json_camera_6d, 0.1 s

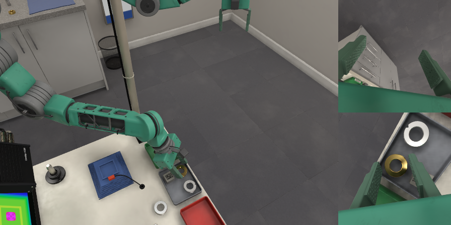R 48 206 855, 47 68 56, -32 72 -61, 51. L 292 -384 1067, 10 76 64, 96 10 -27, 104. Base. Camera 1711, -1 -65 -76
{"right": {"position": [0.048, 0.206, 0.855], "rotation": [0.824, -0.107, -0.556, -0.321, 0.722, -0.613], "gripper": 0.051}, "left": {"position": [0.292, -0.384, 1.067], "rotation": [0.272, -0.643, 0.716, 0.957, 0.101, -0.273], "gripper": 0.104}, "base": [0.000, 0.000, 0.000]}

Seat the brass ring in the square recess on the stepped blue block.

{"right": {"position": [0.048, 0.211, 0.859], "rotation": [0.823, -0.108, -0.557, -0.321, 0.722, -0.613], "gripper": 0.051}, "left": {"position": [0.292, -0.384, 1.067], "rotation": [0.272, -0.642, 0.717, 0.957, 0.101, -0.272], "gripper": 0.104}, "base": [0.000, 0.000, 0.000]}
